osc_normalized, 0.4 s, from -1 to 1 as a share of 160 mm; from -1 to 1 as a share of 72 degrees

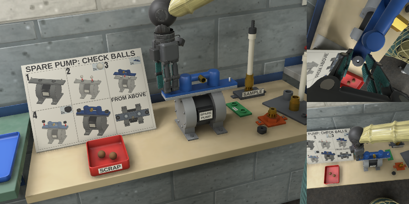R 611 294 987, 0 0 -100, -98 -22 0, 37. Camera -312 551 1406, 87 -19 -45, -25 -96 -8

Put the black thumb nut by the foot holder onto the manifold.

[-0.036, 0.009, 0.295, 0.000, 0.000, 0.066, 0.11]
